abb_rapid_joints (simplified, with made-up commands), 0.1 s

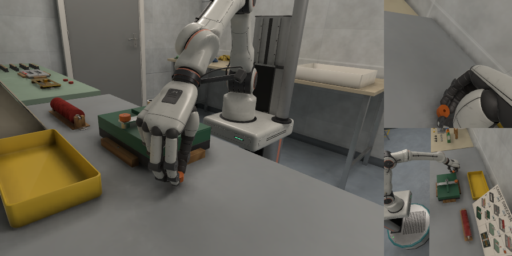R joints -25 24 92 -14 32 1, 690 302 851, -1 0 -100, 94 34 -1, 19, tips 22 46 176, 33 89 178, 8 84 177, -15 61 79, -31 59 72. Torso joints 362. Camera 1016 686 1145, -65 -67 -35, -73 68 4
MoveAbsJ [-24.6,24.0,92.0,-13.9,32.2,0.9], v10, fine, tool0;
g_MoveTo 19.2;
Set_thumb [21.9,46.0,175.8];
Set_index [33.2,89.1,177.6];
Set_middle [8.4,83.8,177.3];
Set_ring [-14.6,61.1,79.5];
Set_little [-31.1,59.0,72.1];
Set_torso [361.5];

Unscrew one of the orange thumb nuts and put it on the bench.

MoveAbsJ [-24.7,24.3,93.3,-14.1,29.6,2.3], v80, fine, tool0;
g_MoveTo 4.6;
Set_thumb [21.9,55.5,173.1];
Set_index [32.5,84.7,176.4];
Set_middle [8.2,79.3,175.5];
Set_ring [-14.6,60.8,79.5];
Set_little [-30.3,58.5,72.6];
